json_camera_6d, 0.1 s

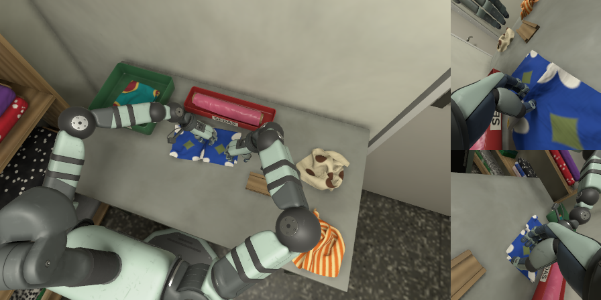R 46 32 909, 9 43 90, -98 -11 15, 33, tips 12 16 104, 18 62 105, 3 63 105, -11 63 102. L -77 -31 1052, 3 41 91, -98 -14 10, 12, tips 14 -30 102, 17 -54 104, 4 -56 104, -11 -53 102. Base. Camera 957, -1 -41 -91
{"right": {"position": [0.046, 0.032, 0.909], "rotation": [-0.167, 0.895, -0.413, -0.982, -0.113, 0.152], "gripper": 0.033, "thumb": [0.012, 0.016, 0.104], "index": [0.018, 0.062, 0.105], "middle": [0.003, 0.063, 0.105], "ring": [-0.011, 0.063, 0.102]}, "left": {"position": [-0.077, -0.031, 1.052], "rotation": [-0.174, 0.901, -0.397, -0.984, -0.145, 0.102], "gripper": 0.012, "thumb": [0.014, -0.030, 0.102], "index": [0.017, -0.054, 0.104], "middle": [0.004, -0.056, 0.104], "ring": [-0.011, -0.053, 0.102]}, "base": [0.000, 0.000, 0.000]}

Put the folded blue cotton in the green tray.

{"right": {"position": [0.046, 0.032, 0.910], "rotation": [-0.167, 0.895, -0.414, -0.982, -0.113, 0.153], "gripper": 0.033, "thumb": [0.012, 0.017, 0.104], "index": [0.018, 0.061, 0.105], "middle": [0.003, 0.062, 0.105], "ring": [-0.010, 0.062, 0.102]}, "left": {"position": [-0.079, -0.030, 1.056], "rotation": [-0.172, 0.900, -0.399, -0.985, -0.147, 0.094], "gripper": 0.003, "thumb": [0.014, -0.035, 0.101], "index": [0.017, -0.049, 0.103], "middle": [0.004, -0.054, 0.104], "ring": [-0.011, -0.052, 0.102]}, "base": [0.000, 0.000, 0.000]}
